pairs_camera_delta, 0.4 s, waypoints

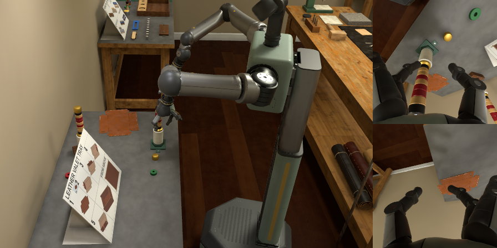R -118 -215 2179, -44 70 57, -12 58 -81, 53, tips 0 -36 145, 23 103 129, 0 35 146, -23 101 131. L -120 8 1879, -19 73 66, -72 36 -60, 57, tips 0 38 145, 23 -103 129, 0 -37 146, -23 -102 129. Base. Camera 1291, 4 -81 -59

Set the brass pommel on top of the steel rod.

R: position x=+0 y=+0 z=+0 grip=+1 thumb thumb_x=+0 thumb_y=+0 thumb_z=+0 index index_x=+0 index_y=+0 index_z=+0 middle middle_x=+0 middle_y=+0 middle_z=+0 ring ring_x=+0 ring_y=+3 ring_z=-2 | L: position x=-34 y=+120 z=+30 rotation rx=-8.9 ry=+21.8 rz=+5.9 grip=+1 thumb thumb_x=+0 thumb_y=+0 thumb_z=+0 index index_x=+0 index_y=+0 index_z=+0 middle middle_x=+0 middle_y=+0 middle_z=+0 ring ring_x=+0 ring_y=+0 ring_z=+0 | base forward=+0 left=+0 turn_left=+0.0
